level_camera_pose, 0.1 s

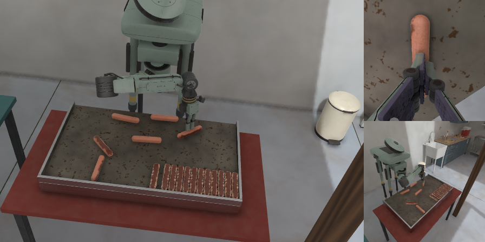R 145 1242 1313, 10 98 -14, -55 17 82, 0. Base. Camera 1284, 6 68 73, 100 -9 0
R536811578510598486445517582000 B500500500

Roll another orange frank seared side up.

R538809575509599486445517582000
